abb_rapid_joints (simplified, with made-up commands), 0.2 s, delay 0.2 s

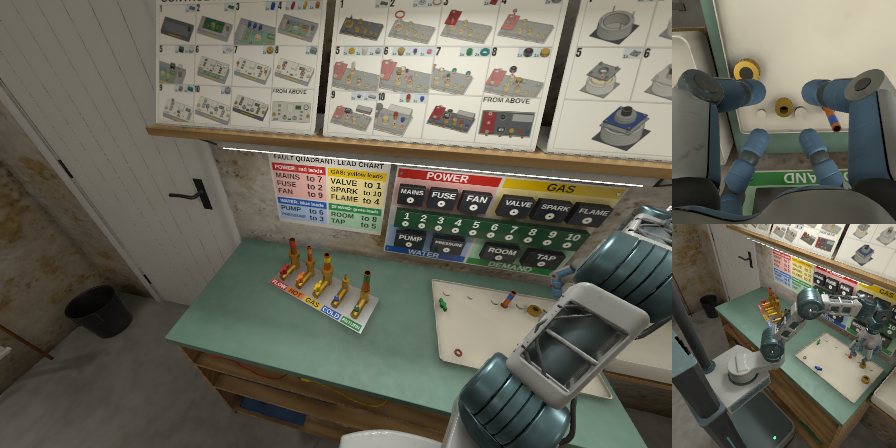R joints 27 17 28 77 0 75 -86, 524 -381 170, -1 0 -100, 75 66 0, 52, tips 0 -36 157, 35 0 157, 0 35 157, -35 0 157. Torso joints 549. Base. Camera 25 179 734, 78 15 -61, 19 -98 0
MoveAbsJ [27.1,16.7,28.3,77.4,0.5,74.7,-85.5], v10, fine, tool0;
g_MoveTo 51.7;
Set_thumb [0.0,-35.6,157.4];
Set_index [35.1,0.0,157.0];
Set_middle [0.0,35.1,157.0];
Set_ring [-35.2,0.0,157.2];
Set_torso [549.1];
Set_base [0.0,0.0,0.0];

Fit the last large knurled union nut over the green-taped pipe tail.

MoveAbsJ [31.5,15.8,40.8,72.2,0.3,66.8,-90.2], v300, fine, tool0;
g_MoveTo 51.3;
Set_index [35.2,0.0,157.0];
Set_middle [0.0,35.2,157.0];
Set_ring [-35.3,0.0,157.1];
